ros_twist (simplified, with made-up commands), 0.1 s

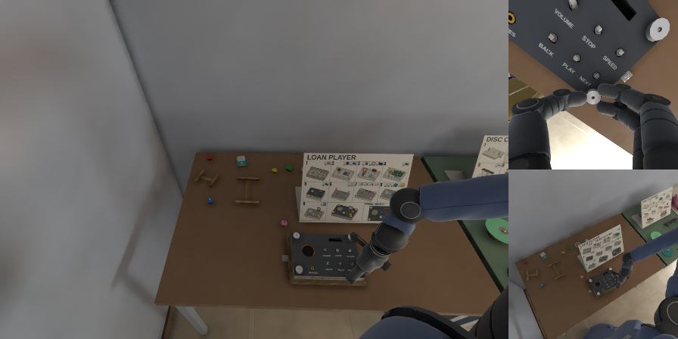R 352 -448 61, 0 0 -100, 39 -92 0, 15, tips 0 -21 158, 15 16 160, -15 16 159. Base. Camera 131 -27 923, 66 -15 -74, -23 -97 0

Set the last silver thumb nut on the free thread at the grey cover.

twist: {linear: {x: 0.006, y: -0.001, z: 0.003}, angular: {x: 0.00, y: 0.00, z: 0.50}}
gripper: {position: 0.025}
thumb: {thumb_x: 0.000, thumb_y: -0.012, thumb_z: 0.000}
index: {index_x: 0.000, index_y: 0.040, index_z: -0.002}
middle: {middle_x: 0.000, middle_y: 0.010, middle_z: 0.000}
cmd_vel: {linear: {x: 0.000, y: 0.000}, angular: {z: 0.00}}
